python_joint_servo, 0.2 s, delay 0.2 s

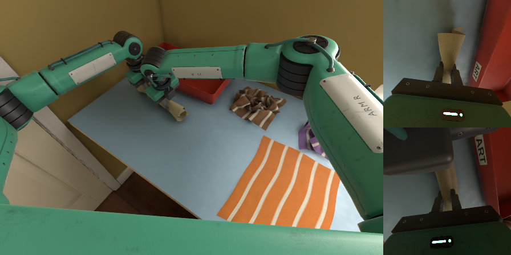R joints 88 -4 -104 72 -100 76 -151, 621 135 43, 20 -3 -98, 75 -64 18, 19. L joints 69 38 -73 82 79 -82 -90, 685 210 41, 6 -19 -98, 75 -64 17, 18. Torso joints 551. Base. Head 4 54. Camera 129 7 572, 58 4 -81, 7 -100 0
right.servo_j([1.544, -0.066, -1.811, 1.264, -1.743, 1.321, -2.636])
right.gripper.move(0.019)
left.servo_j([1.211, 0.658, -1.266, 1.435, 1.377, -1.434, -1.564])
left.gripper.move(0.018)
torso.move(0.551)
base.move(0.000, 0.000, 0.000)
head.move(0.071, 0.942)

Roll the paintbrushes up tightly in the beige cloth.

right.servo_j([1.542, -0.038, -1.747, 1.267, -1.665, 1.327, -2.662])
right.gripper.move(0.017)
left.servo_j([1.261, 0.629, -1.284, 1.402, 1.409, -1.557, -1.569])
left.gripper.move(0.015)
